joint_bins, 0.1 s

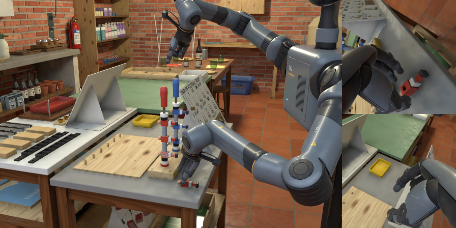R joints 105 82 -78 100 -103 111 -39, 548 -295 395, 43 4 -90, -18 -98 -12, 19, tips 17 22 124, 26 71 125, 6 44 75, -13 40 67. L joints 29 46 -49 118 67 -56 -56, 489 25 35, 37 -10 -93, 28 96 1, 40, tips 17 -20 123, 27 -81 125, 6 -73 125, -15 -73 121. Torso joints 609. Base. Camera 520 1105 586, 2 -96 -29, -100 -2 0

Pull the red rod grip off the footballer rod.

128 128 128 128 128 128 128 52 128 128 128 128 128 128 128 128 128 128 128 128 133 131 134 133 135 122 132 97 128 128 128 128 129 128 128 128 128 128 128 128 128 128 128 128
